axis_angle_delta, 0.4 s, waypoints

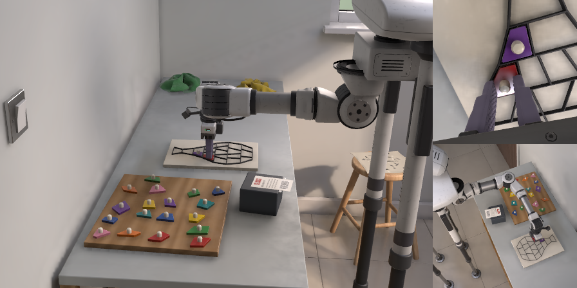R 633 -386 32, 0 0 -100, -8 -100 0, 21. Base. Camera 579 1520 851, 2 -92 -38, -100 -2 2

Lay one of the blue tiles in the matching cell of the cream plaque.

position: -0.1 0.9 3.2; rotation: 0.00 -0.02 -1.00 3.9
base: 0.0 0.0 0.0
